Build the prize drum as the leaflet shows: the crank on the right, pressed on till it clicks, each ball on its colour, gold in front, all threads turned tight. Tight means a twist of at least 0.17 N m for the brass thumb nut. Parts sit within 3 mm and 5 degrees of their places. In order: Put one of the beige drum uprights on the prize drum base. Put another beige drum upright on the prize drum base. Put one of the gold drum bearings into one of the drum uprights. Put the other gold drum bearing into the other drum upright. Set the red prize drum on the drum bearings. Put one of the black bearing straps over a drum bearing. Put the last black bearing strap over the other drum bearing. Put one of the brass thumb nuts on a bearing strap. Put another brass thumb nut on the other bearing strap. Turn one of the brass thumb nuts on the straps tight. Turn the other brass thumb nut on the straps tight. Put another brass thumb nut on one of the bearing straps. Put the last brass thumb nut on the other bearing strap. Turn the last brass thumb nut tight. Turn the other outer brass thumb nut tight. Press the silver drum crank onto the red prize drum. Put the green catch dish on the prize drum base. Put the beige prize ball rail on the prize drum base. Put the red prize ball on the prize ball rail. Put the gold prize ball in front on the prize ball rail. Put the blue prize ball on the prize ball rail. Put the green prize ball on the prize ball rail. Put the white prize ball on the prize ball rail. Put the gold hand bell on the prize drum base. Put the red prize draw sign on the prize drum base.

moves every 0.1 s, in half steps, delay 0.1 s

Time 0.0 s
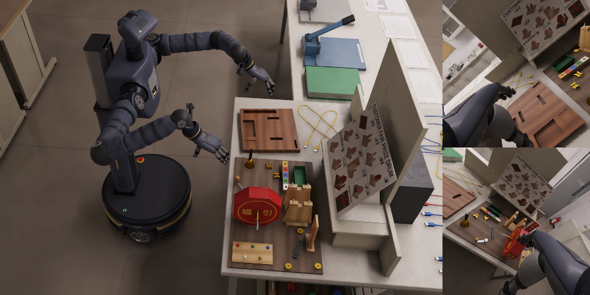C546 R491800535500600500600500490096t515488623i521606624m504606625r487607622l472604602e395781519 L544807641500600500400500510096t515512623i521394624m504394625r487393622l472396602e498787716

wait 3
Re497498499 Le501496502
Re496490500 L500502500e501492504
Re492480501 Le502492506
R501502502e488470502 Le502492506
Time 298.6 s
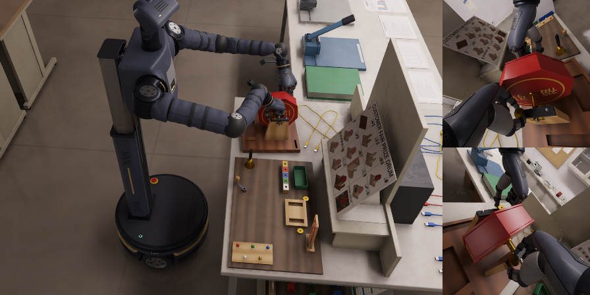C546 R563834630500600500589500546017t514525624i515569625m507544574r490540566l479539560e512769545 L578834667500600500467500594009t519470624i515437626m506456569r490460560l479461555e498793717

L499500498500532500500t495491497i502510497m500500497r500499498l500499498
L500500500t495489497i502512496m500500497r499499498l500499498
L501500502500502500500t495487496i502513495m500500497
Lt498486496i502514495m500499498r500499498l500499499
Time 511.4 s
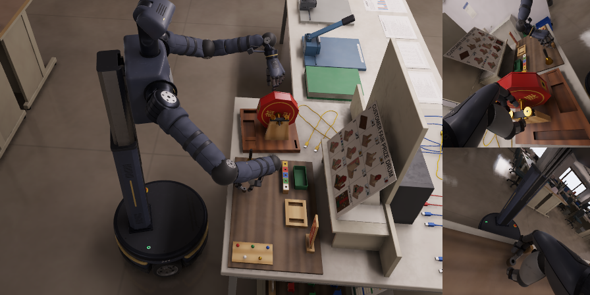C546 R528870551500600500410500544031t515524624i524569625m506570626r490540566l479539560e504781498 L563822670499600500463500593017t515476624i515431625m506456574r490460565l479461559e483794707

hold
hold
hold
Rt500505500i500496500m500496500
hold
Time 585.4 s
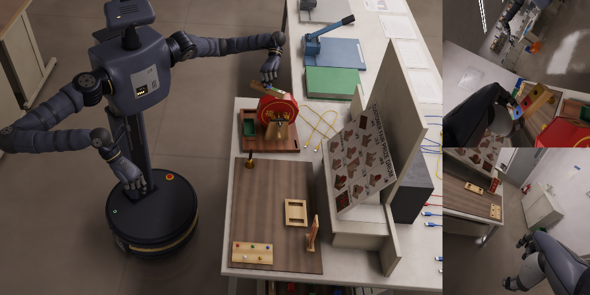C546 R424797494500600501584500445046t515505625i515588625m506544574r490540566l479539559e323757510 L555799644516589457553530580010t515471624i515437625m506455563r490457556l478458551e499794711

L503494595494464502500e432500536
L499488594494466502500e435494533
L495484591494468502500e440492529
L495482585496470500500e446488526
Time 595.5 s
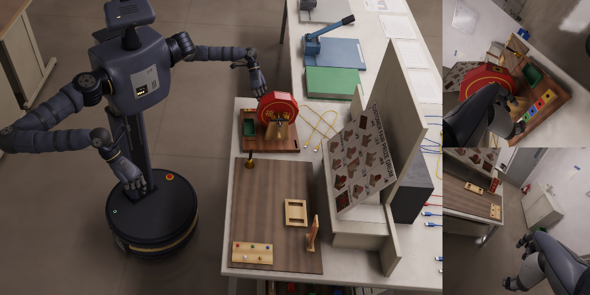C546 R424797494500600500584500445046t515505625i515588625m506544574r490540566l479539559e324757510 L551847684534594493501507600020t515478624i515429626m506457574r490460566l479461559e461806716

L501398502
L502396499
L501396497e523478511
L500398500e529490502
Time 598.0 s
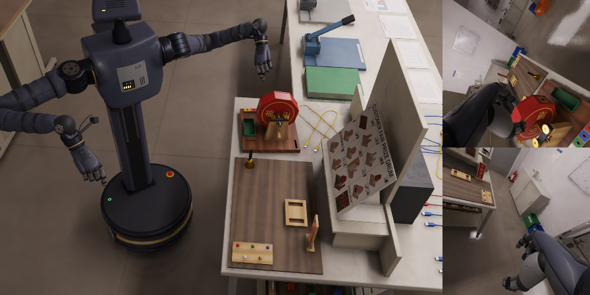C546 R387797503500600500570500428046t515505625i515588625m506544574r490540566l479539559e292757540 L552800661531594486523507597020t515478624i515429626m506457574r490460566l479461559e483793715

L504500492 B556496434
B561496431
L500500494 B564495428
R496502500 B566495426
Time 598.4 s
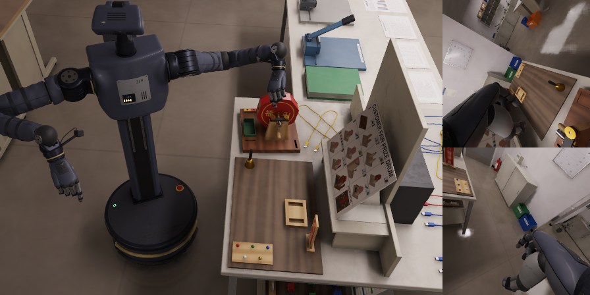C546 R371797485500600500554500416046t515505625i515588625m506544574r490540566l479539559e285757540 L564800608528594480541507591020t515478624i515429626m506457574r490460566l479461559e506793675

B566495427
B563495430
B558496435
B552496444
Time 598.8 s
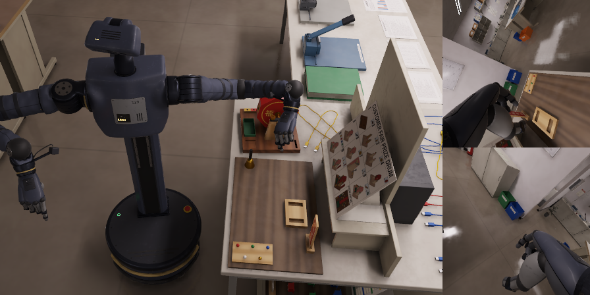C546 R348797468500600501534501406046t515505625i515588625m506544574r490540566l479539559e277757542 L564800543523594475561506579020t515478624i515429626m506457574r490460566l479461559e523793622

B544497452
B535498462
R501496504 L501498508 B525498474
B515499485
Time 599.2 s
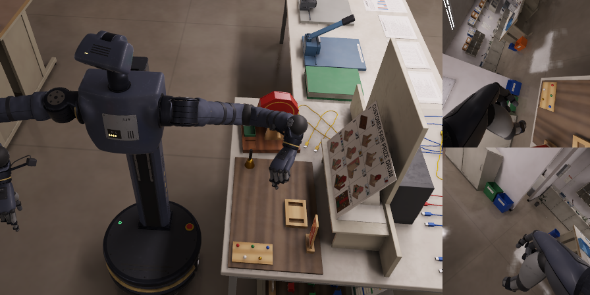C546 R329798458500600501518501402046t515505625i515588625m506544574r490540566l479539559e272757543 L554800497518594472573506568020t515478624i515429626m506457574r490460566l479461559e528793580

L503500509 B505499497
R504498505 B501499505
R502498506 B501499512
B503499519
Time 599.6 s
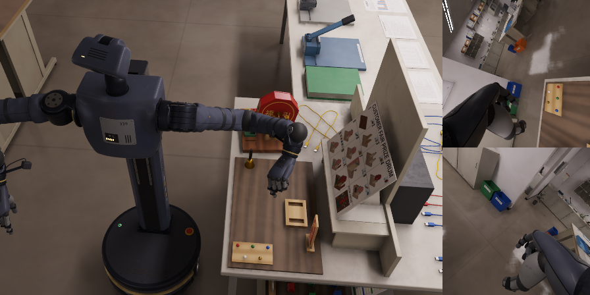C546 R329797456500600500517500401046t515505625i515588625m506544574r490540566l479539559e271757541 L554800494518594471573506568020t515478624i515429626m506457574r490460566l479461559e528793578

B505499528
R500502496 B507499536
R503500497 B508499544
L501500504 B508499550
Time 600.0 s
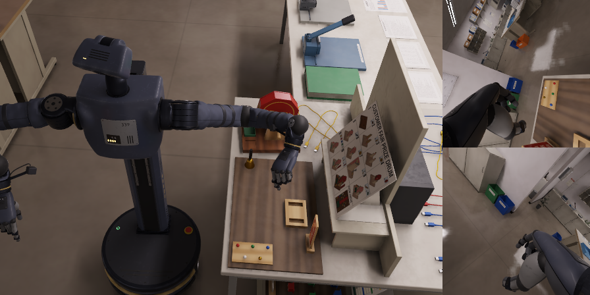C546 R337797448500600501525500403046t515505625i515588625m506544574r490540566l479539559e273757528 L559800504520594473568506573020t515478624i515429626m506457574r490460566l479461559e526793586

B509499557
B511500563
L500500500 B512500569
R501500497 B513500574
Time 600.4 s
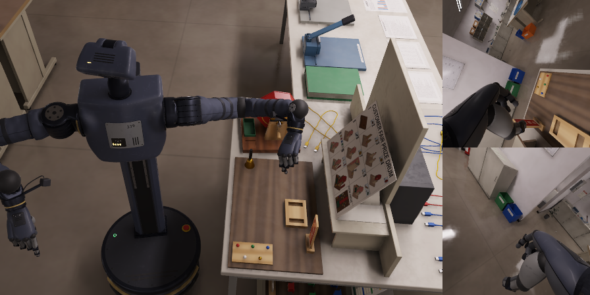C546 R357797434500600500540500408046t515505625i515588625m506544574r490540566l479539559e281757502 L566800525525594476555507583020t515478624i515429626m506457574r490460566l479461559e520793600

B513500578
B514500582
B514500584
L501500502 B515500587
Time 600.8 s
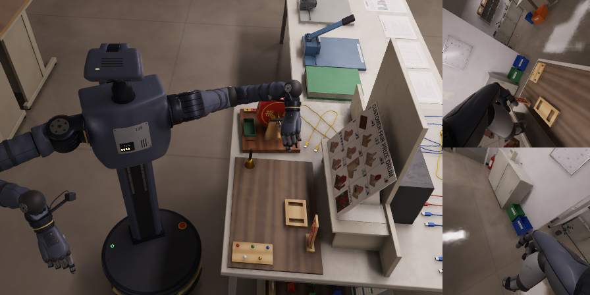C546 R387797419500600501559500420046t515505625i515588625m506544574r490540566l479539559e298757469 L571800555529594482535507593020t515478624i515429626m506457574r490460566l479461559e509793618

B515500589
B515501589
R503500501 B515501589
B515501587
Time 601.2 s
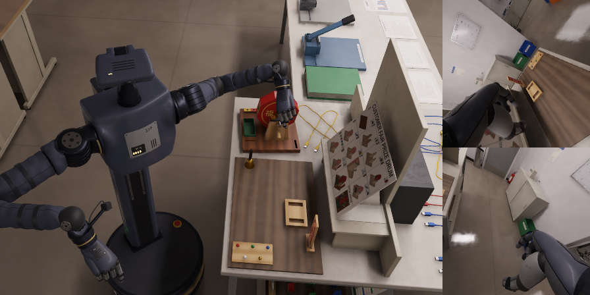C546 R423797411500600501578501437046t515505625i515588625m506544574r490540566l479539559e325757437 L568800588533594490511507599020t515478624i515429626m506457574r490460566l479461559e493793634

B515501585
R498500501 B514500582
B514500578
B513500574
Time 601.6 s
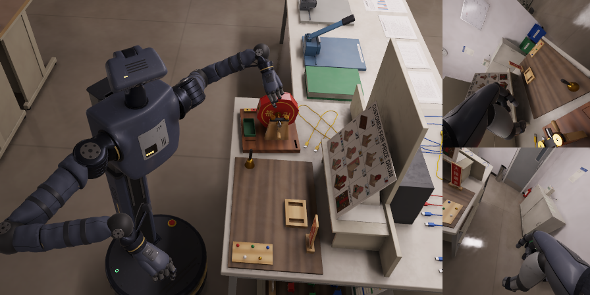C546 R460797413500600500590501457046t515505625i515588625m506544574r490540566l479539559e358757414 L557800620534594498487507599020t515478624i515429626m506457574r490460566l479461559e473793646

B512500570
L500500500 B511500564
B510500557
B509500551
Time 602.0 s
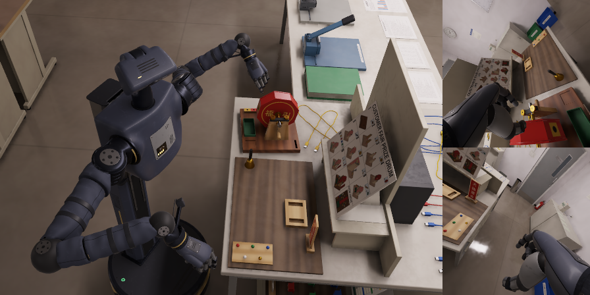C546 R489797421499600500597501476046t515505625i515588625m506544574r490540566l479539559e388757401 L543800643534594505467507594020t515478624i515429626m506457574r490460566l479461559e455793651

R497500499 L499500498 B508500544
L501500497 B506500536
B505500527
L500498500 B504500518
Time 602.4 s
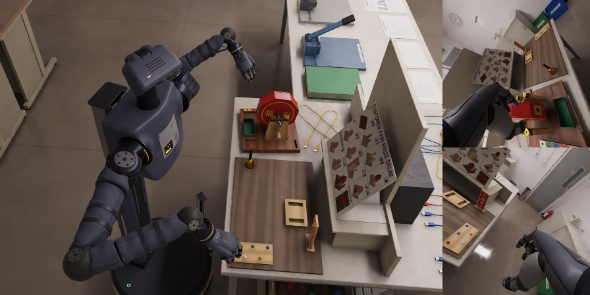C546 R506797429499600500599501489046t515505625i515588625m506544574r490540566l479539559e410757397 L531800656533594510455507589020t515478624i515429626m506457574r490460566l479461559e443793653

R497500499 B503500510
L501500497
hold
hold
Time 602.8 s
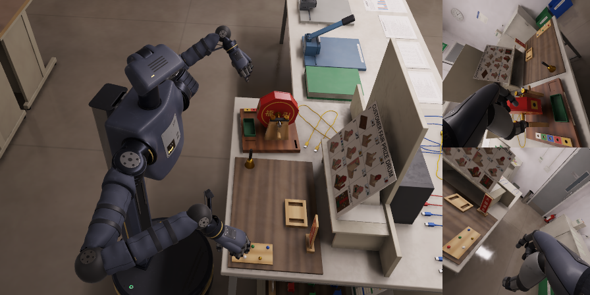C546 R511797432499600500600501493046t515505625i515588625m506544574r490540566l479539559e416757396 L528800659532594511452507587020t515478624i515429626m506457574r490460566l479461559e440793653

R499498498
hold
R500500500
hold
